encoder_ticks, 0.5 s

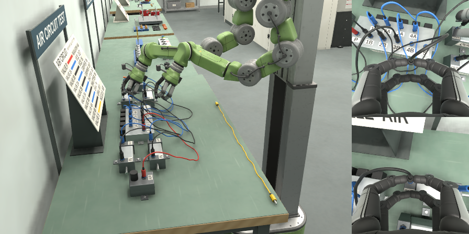R joints -4 -3 59 43 25 -76 105, 681 -140 73, 57 10 -82, 18 -98 0, 7, tips 19 -11 131, 18 12 131, -18 4 132, -18 -6 132. L joints -36 -24 66 67 6 -100 165, 524 0 99, 57 10 -82, 17 -99 0, 7, tips 18 12 130, 18 -11 130, -18 -5 129, -18 5 129. Torso joints 760. Base. Camera 611 1466 709, -10 -89 -44, -99 13 -4
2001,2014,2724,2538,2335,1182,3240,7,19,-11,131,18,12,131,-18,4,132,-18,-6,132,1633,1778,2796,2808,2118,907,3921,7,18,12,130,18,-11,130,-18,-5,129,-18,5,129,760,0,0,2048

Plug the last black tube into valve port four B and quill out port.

2001,2020,2706,2531,2328,1206,3231,0,19,1,123,18,-7,119,-18,-17,117,-18,15,118,1596,1731,2774,2827,2086,941,3960,0,18,2,124,18,6,119,-18,9,120,-18,-9,120,759,0,0,2048
